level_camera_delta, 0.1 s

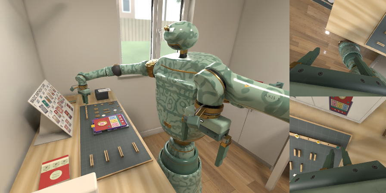R -491 501 1060, 0 100 -1, -80 0 59, 23. L 169 304 329, 1 100 1, -56 0 83, 110. Base. Camera 555, 0 39 92, 100 -1 0

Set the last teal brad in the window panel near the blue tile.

R498514498501500500500 L500500500 B500500500
